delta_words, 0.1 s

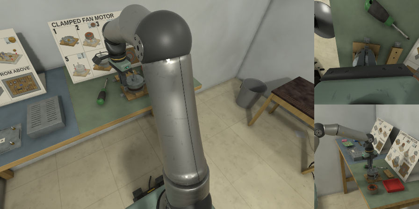R -157 460 564, 0 100 0, -66 0 75, 8. Base. Camera 540, 0 74 67, 100 0 0

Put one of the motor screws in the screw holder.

R left 6 up 23 away 12 close 7 B500500500
